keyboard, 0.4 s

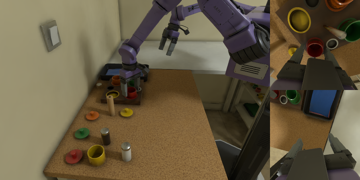R 169 369 986, -30 95 -10, -31 0 95, 92. L -33 470 719, 0 100 0, 73 0 68, 71. Base. Camera 532, -1 55 84, 100 3 0

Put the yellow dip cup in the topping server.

L> a2 r34 s25 q3
